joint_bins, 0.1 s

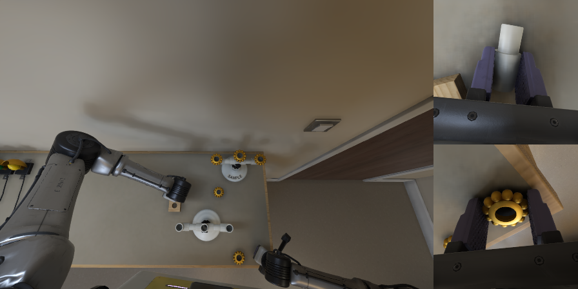R joints 0 51 -83 127 5 -76 -71, 75 -201 14, 0 0 -100, -41 -91 0, 47. L joints 59 32 -126 111 37 -84 -2, 290 224 23, 12 42 -90, 96 -28 0, 26. Torso joints 638. Base. Head 7 69. Camera 215 7 822, 36 5 -93, 13 -99 0

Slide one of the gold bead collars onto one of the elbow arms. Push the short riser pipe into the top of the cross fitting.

131 130 128 135 132 124 124 116 133 134 130 139 132 131 124 1 128 128 128 128 128 128
